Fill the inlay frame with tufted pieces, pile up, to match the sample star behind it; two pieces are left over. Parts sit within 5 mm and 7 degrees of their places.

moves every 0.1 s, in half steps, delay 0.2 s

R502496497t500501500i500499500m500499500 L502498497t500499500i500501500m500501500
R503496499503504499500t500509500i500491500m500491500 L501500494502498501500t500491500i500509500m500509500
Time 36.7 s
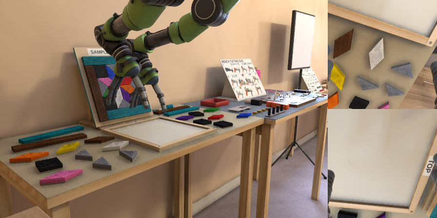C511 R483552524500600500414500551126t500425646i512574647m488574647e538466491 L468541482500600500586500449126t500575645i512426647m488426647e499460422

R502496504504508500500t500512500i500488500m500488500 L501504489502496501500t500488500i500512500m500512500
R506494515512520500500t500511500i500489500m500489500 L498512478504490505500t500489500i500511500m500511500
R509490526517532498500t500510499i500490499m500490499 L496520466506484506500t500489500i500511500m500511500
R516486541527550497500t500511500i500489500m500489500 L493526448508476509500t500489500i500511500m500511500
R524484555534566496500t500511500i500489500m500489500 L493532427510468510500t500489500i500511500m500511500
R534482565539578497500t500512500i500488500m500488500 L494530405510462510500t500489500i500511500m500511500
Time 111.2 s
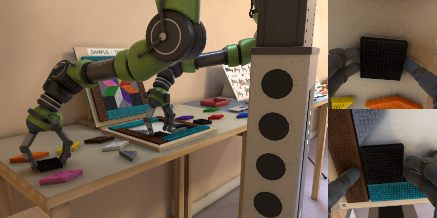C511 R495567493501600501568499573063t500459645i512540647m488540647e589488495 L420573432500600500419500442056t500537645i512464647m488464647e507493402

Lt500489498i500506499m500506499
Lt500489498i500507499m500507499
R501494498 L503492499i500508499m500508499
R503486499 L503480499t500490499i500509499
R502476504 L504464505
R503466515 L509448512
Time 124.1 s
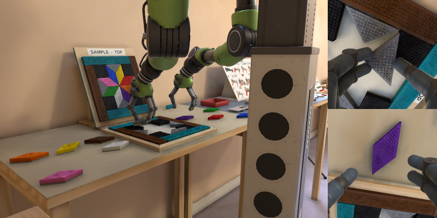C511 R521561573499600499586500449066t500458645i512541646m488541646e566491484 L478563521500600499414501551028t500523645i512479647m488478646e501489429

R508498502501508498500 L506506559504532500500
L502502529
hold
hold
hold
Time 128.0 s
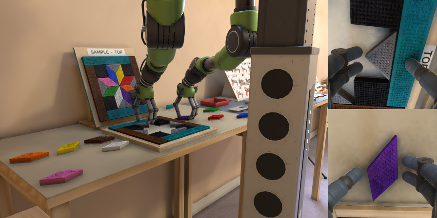C511 R523572574500600500581500441052t500465645i512534646m488534647e565492486 L478567534499600499427500569058t500541645i512466647m488466647e500485441

L536482470t500494500
L555490451t500493500
L569500438
L574510434
L573518436
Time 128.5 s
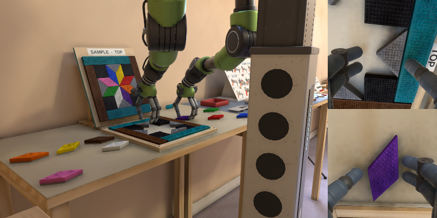C511 R523572574500600500581500441052t500465645i512534646m488534647e565492486 L484565530500600500428500569054t500537645i512466647m488466647e502488433

L561524445
L548526456
L534522469
L525518475
L519510483
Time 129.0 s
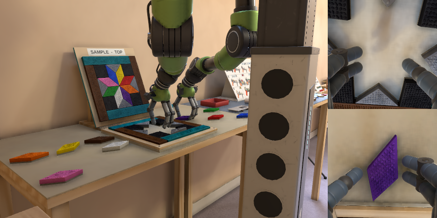C511 R523572574500600500581500441052t500465645i512534646m488534647e565492486 L496569519500600500427500569052t500535645i512466647m488466647e505490424

L513504485
L505500487
L501500487i500500499
L496500486
L493500487
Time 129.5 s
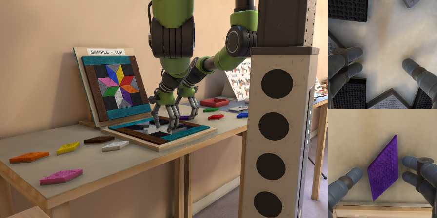C511 R523572574500600500581500441052t500465645i512534646m488534647e565492486 L499571517500600500428500569052t500535645i512466647m488466647e505491422

L495500488
hold
L501498494
L506498494
hold
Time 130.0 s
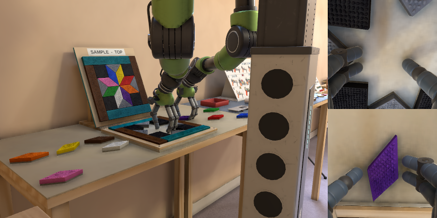C511 R523572574500600500581500441052t500465645i512534646m488534647e565492486 L498571515500600499427501569052t500535645i512466646m488467646e505491420

L507500495i500500501
L505500496i500499501
hold
L499500502i500497501m500497501
L495498504
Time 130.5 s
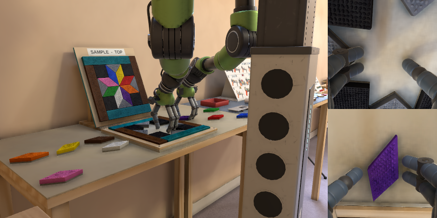C511 R523572574500600500581500441052t500465645i512534646m488534647e565492486 L499571515500600499428501569050t500535645i512468646m488468646e505491420

L495498504502500501500m500496501
L496498502i500497500
Li500499500m500500499
Li500500499
hold
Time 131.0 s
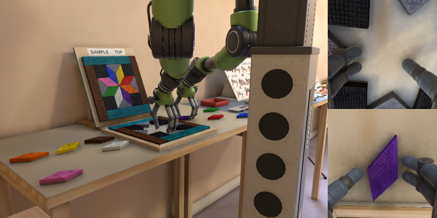C511 R523572574500600500581500441052t500465645i512534646m488534647e565492486 L498571515500600500428500569053t500535645i512465647m488466646e505491420

Li500501500m500501500
Rt500504500i500496500m500496500
Rt500505500i500495500m500495500
Rm500495500
Rt500505500i500495500m500495500
Rt500505500i500495500m500495500
Rt500505500i500495500m500495500
Rt500501500i500499500m500499500
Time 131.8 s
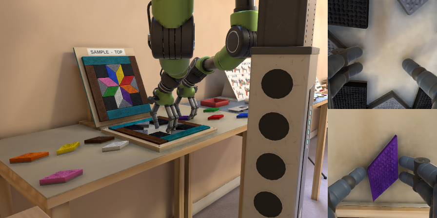C511 R523572574500600500581500441041t500471645i512528647m488528647e565492486 L498571515500600500428500569052t500535645i512466647m488466646e505491420

Rt500504499i500497499m500497499
Rt500508498i500495499m500494499
Rt500510497i500492498m500492498
R501496498 L501498498
R501486498t500510497i500491498m500492498 L501486498
R499472497 L499474497
R498456492500494500500t500509498m500491498 L494456490500498500500
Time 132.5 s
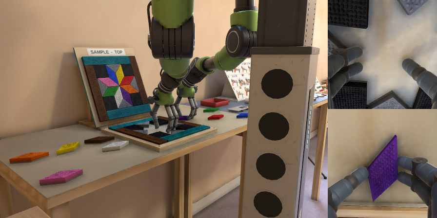C511 R523572574500600500581500441037t500473645i512527647m488527647e565492486 L498571515500600500428500569052t500535645i512466647m488466646e505491420

R496446482500484500500 L486446480500496500500
R492448466500466500500 L469448462500492500500
R486458448500448500500 L450458442500486500500
R480474429500428500500 L429474418500480500500
R475486415500412500500 L414488403500476500500
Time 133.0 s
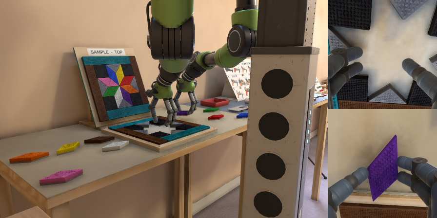C511 R522564572500600500586500449037t500473645i512527647m488527647e566491482 L495562513500600500426500567052t500535645i512466647m488466646e504492414

R473494406500402500500 L404496393500474500500
R470496403500396500500 L402500389500474500500
R471498401497396501500 L400500388499474502500
R470498403497394501500 L402502389499474502500
R472500404497396501500 L408504398499474502500
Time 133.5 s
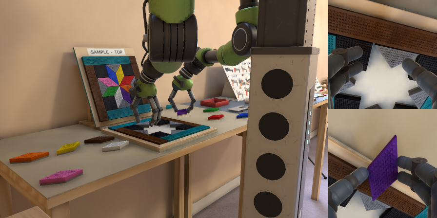C511 R517562555501600501600499507037t500473645i512527647m488527647e570490478 L478560494501600500416501555052t500535645i512466647m488466646e505492398

R473500402497396501500 L419506408499476502500
R473500402497396501500 L437506428499482502500
R473500402497394501500 L457504450499488502500
R473502402497394501500 L476504470
R472506404498396499500
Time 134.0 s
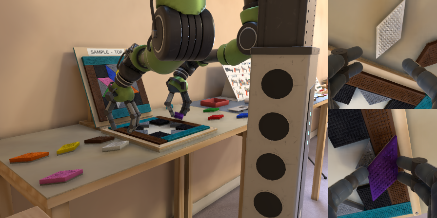C511 R512562536500600501572499570037t500473645i512527647m488527647e575490480 L462561476501600500409501541052t500535645i512466647m488466646e510491389

R473508409498404499500
R477510418498414499500
R483510437498434499500
R489510455497452501500
R494506474
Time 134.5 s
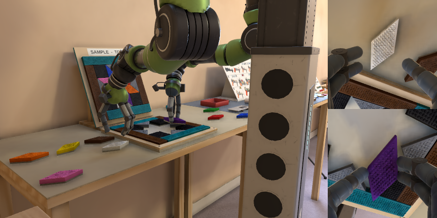C511 R507563519500600501514499599037t500473645i512527647m488527647e577490487 L460561473500600500408500539052t500535645i512466647m488466646e510491389

hold
hold
R501500498500498500500
R501500498
hold
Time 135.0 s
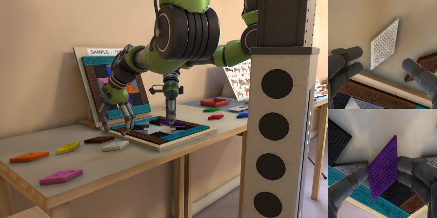C511 R505564515500600500498500600037t500473645i512527647m488527647e577491488 L460562473500600500408500539052t500535645i512466647m488466646e510491389

hold
hold
L502498501
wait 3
R503502499 L502506501502498501500
R504504500503500499500 L502514501
R504506500 L502526501
R503508499 L502536501500498500500
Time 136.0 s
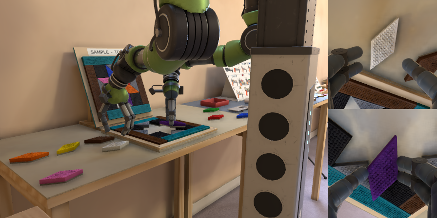C511 R505564515500600500498500600037t500473645i512527647m488527647e577491488 L460562474500600500408500539052t500535645i512466647m488466646e510491389

R503510499 L500542500500498500500
R502512501 L500544500
R502510501 L500538500
R503508499 L500530500
L501520498
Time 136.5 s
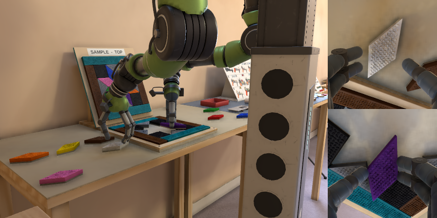C511 R506566515501600501498499600037t500473645i512527647m488527647e577491488 L460570474500600500407500538052t500535645i512466647m488466646e509492391

R504504498
hold
hold
hold
hold
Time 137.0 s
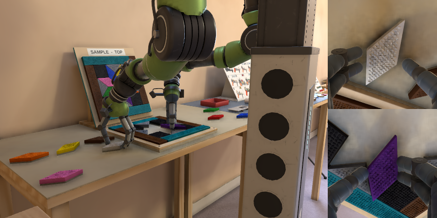C511 R506567515500600501498499600037t500473645i512527647m488527647e577491488 L460572474500600500407500538052t500535645i512466647m488466646e509492391

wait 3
R503500499
hold
hold
Rt500507498i500494498m500493498 Lt500496500i500505500m500504500
Rt500502500i500498500m500498500 Lt500495500m500505500
Rt500499500i500501500m500501500 Lt500495500i500506500
Rt500498500i500502500m500502500 Lt500495500i500506500m500505500
Rt500497500i500503500m500503500 Lt500495500i500506500m500505500
Rt500496500i500504500m500504500 Lt500495500i500506500m500505500
Rt500493500i500505500m500505500 Lt500499500i500502499m500501500
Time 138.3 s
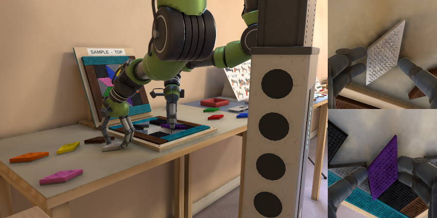C511 R506567515500600501498499600040t500471645i512529647m488529647e577491488 L460572474500600500407500538040t500529645i512473647m488472647e509492391

Rt500493500 Lt500496498i500504498m500503499
Rt500494501 Lt500492498i500507498m500505499
Rt500496501 Lt500489497i500508498m500507498
R501498498 L502496501
R501492498t500498500 L502486501i500509498m500507498
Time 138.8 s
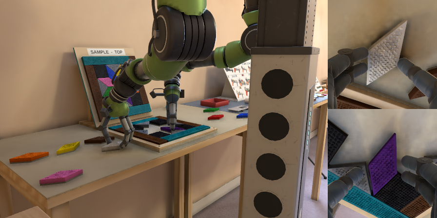C511 R506567515500600501498499600052t500464645i512533647m488533647e577491488 L460572474500600500407500538037t500528645i512474647m488473647e509492391

R502482501 L502472501
R507470508500504500500t500501500 L509456505500492500500
R513462521500514500500t500503500 L520446514500484500500
R528464548500530500500 L543448534500464500500
R542472576500548500500 L567460556500444500500
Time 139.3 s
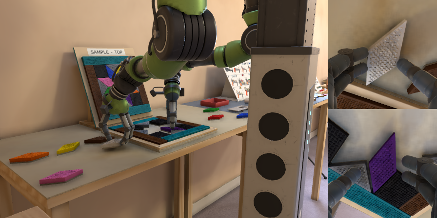C511 R506565515500600501499499600054t500463646i512534647m488534647e578490487 L460568474500600500407500536037t500528645i512474647m488474646e509492391

R558484609500566500500 L593476580500420500500
R570492632500580500500 L611488597500404500500
R578498647500588500500 L621496607500392500500
R584500653501592498500 L626502610500388500500
R585500654501594498500 L618504604498394499500
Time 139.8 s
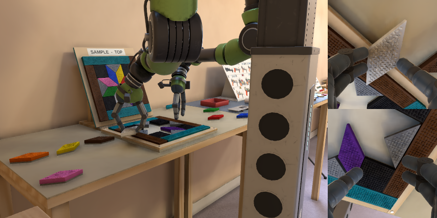C511 R515560533500600500535500594052t500465646i512534647m488534647e572490482 L475562487500600501400500493037t500528645i512474647m488474646e503493407

R585498654501594498500 L606506592497406501500
R585498654503596499500 L582506570498426499500
R585498654503594499500 L559506547498448499500
R585498654503596499500 L534504526498470499500
R585498651501594498500
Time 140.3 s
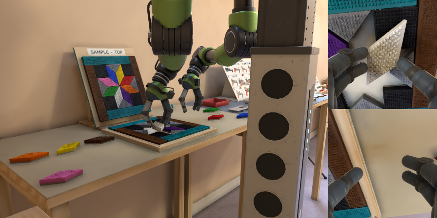C511 R531560563500600499584501555052t500465646i512534647m488534647e562492491 L495564506499600501424500435037t500528645i512474647m488474646e505487434

R585498651501594498500
R584498653501594498500 L503498499501498498500
R583498655501596498500
R584500653504594498500
R578502643504588498500
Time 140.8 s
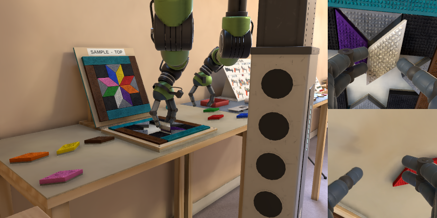C511 R547561593499600498600500495052t500465646i512534647m488534647e561492510 L498564508499600500431500428037t500528645i512474647m488474646e506486438

R568504628504578498500
R552504598503562499500
R537502569503544499500
R521500540503526499500
hold
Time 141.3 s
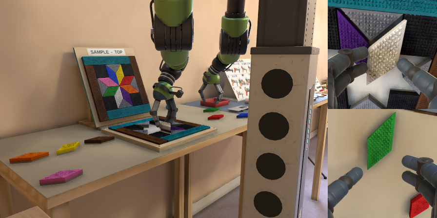C511 R560562618500600499583500445052t500465646i512534647m488534647e564488526 L498564509500600500431500428037t500528645i512474647m488474646e506486437

hold
hold
hold
hold
hold
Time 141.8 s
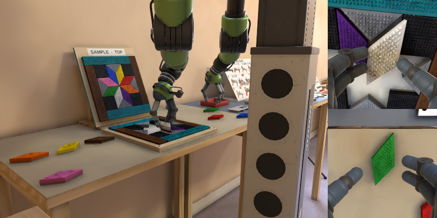C511 R562562622500600500579500438052t500465646i512534647m488534647e564488528 L498564509500600500431500428037t500528645i512474647m488474646e506486437

R500498496
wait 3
R499504497 L502502497501500503500
R498512495 L501506498500500504500
R498524495 L503508499
R499532493 L501510498
R500540496 L501510498
R500540496 L500512496
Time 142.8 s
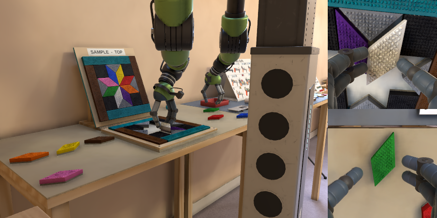C511 R561564622500600500579500438052t500465646i512534647m488534647e564488528 L498565509498600500431499428037t500528645i512474647m488474646e506486438

R501536498 L500510496
R501528498 L503508495500498500500
R501516498 L503504495
L503502495
hold
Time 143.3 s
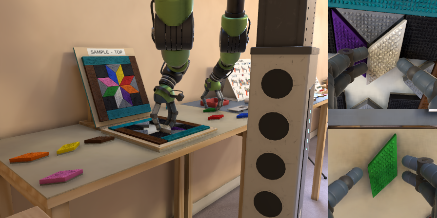C511 R561572622500600500579500438052t500465646i512534647m488534647e565487530 L498567508498600500431498427037t500528645i512474647m488474646e506486439

L501502494
hold
hold
hold
L501498498500500500500
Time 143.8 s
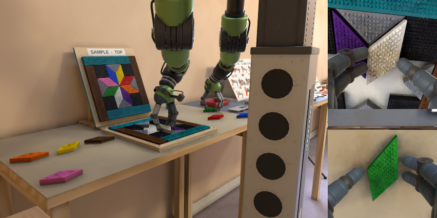C511 R561572622500600500579500438052t500465646i512534647m488534647e565487530 L499567508498600500432499427037t500528645i512474646m488474646e506486438

hold
hold
hold
Rt500505500i500495500m500495500 Lt500494499i500505499m500505499
Lt500499500i500501500m500501500
Rt500505500i500495500m500495500 Lt500501500i500499500m500499500
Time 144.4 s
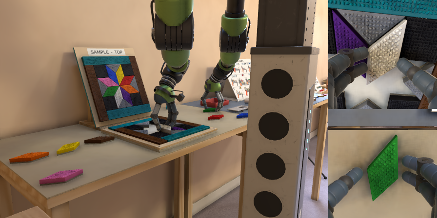C511 R561572622500600500579500438052t500465646i512534647m488534647e565487530 L499567508498600500432499427037t500528645i512474647m488474646e506486439

Rt500506500i500495500m500494500 Lt500502500i500497500m500497500
Rt500506500i500495500m500494500 Lt500503500i500496500m500496500
Rt500506500i500495500m500494500 Lt500505500i500493500m500495500
Rt500503499i500498499m500498499
Rt500506498i500496499m500495499 Li500495500m500497500
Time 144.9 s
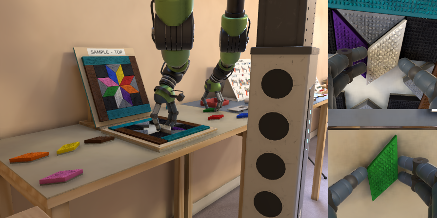C511 R561572622500600500579500438038t500472646i512528647m488527647e565487530 L499567508498600500432499427043t500531645i512471647m488470646e506486439

Rt500510497i500493498m500492498 Li500497500m500498500
Rt500511497i500492498m500492498
R501494498i500491498m500491498 L500496496i500498500
R501482498 L500488496503500502500
R498466495 L498476492506498501500i500501500
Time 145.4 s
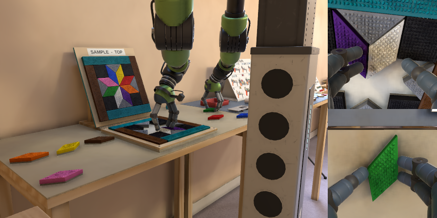C511 R561572622500600500579500438037t500473645i512527647m488527647e565487530 L499567508498600500432499427051t500534645i512466647m488467646e506486439

R490450485 L491462488513496501500
R476444473500496500500 L474452476518492501500
R453450448500490500500 L448456462520486502500
R429462426500486500500 L421464444519478504500
R408478399500480500500 L394478428514470503500
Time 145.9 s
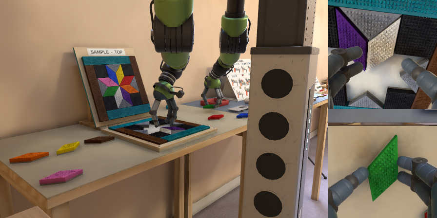C511 R559566620500600500579500439037t500473645i512527647m488527647e563489524 L497561507497600507433503425051t500534645i512466647m488467646e505489429

R394490383500476500500 L376488418508464502500
R388496372500474500500 L365494414502462501500
R388498365499474502500 L363498413497462501500
R391498363499474502500 L362500411496460500500
R393498359499474502500 L362502411496460500500
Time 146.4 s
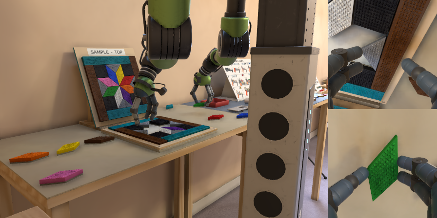C511 R541562600501600500587500451037t500473645i512527647m488527647e560492503 L475558493494599513450508414051t500534645i512466647m488467646e501492416

R397498357499474502500 L362502411496460500500
R399500353499474502500 L360502410494460499500
R403500351499474502500 L360504410492460498500
R407500348499472502500 L359504411491460495500
R411500349499472502500 L358504413492460493500
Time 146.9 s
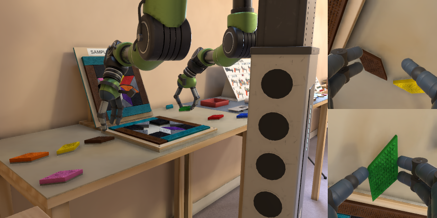C511 R521562572501600500594499466037t500473645i512527647m488527647e566491485 L448558476493599508475506403051t500534645i512466647m488467646e498492414

R415500346499472502500 L359506411491460492500
R417500345499474502500 L358506413492460493500
R419500342499474502500 L363508413492462493500
R422502341499474502500 L372508421494466494500
R426506343499474502500 L390508431496470495500
